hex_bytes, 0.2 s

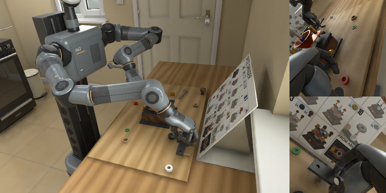R 107 554 588, 0 100 0, 94 0 -34, 21, tips 17 28 123, 25 65 125, 6 65 124, -13 40 61. L -91 560 934, 0 100 0, -48 0 88, 16, tips 18 -24 107, 26 -69 109, 6 -44 75, -13 -40 67. Base. Camera 610, -3 52 85, 100 7 0

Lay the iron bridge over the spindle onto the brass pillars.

8AA77960C800800800EF78008008008007F17FD8007F18017FF8077E2800800800800800800D55800800800800800800800800800800800800800800800
